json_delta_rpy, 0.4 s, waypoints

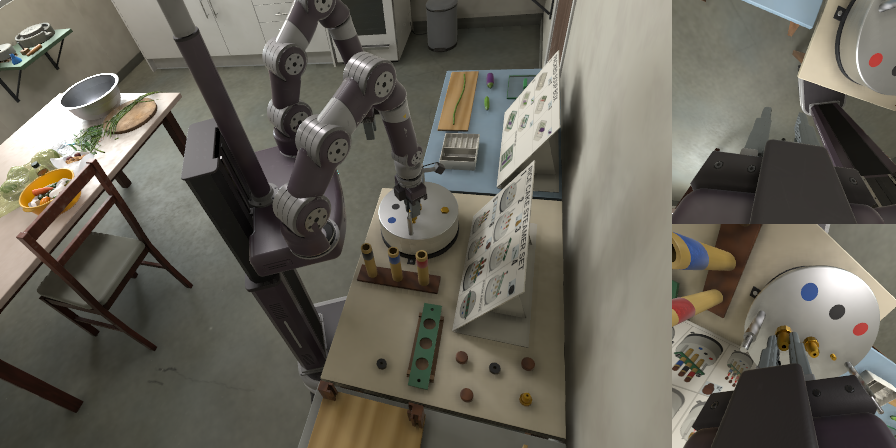R 342 -21 158, 0 -1 -100, -29 96 -1, 18. L 292 305 228, 0 -1 -100, -32 -95 1, 36. Base. Camera 181 -862 1116, -6 67 -74, 97 -15 -21

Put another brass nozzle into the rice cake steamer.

{"right": {"position": {"x": -0.4, "y": -1.5, "z": -0.2}, "grip": 0.00}, "left": {"position": {"x": -0.3, "y": 0.4, "z": 0.0}, "rotation": {"roll": 0.1, "pitch": 0.0, "yaw": 0.0}}}
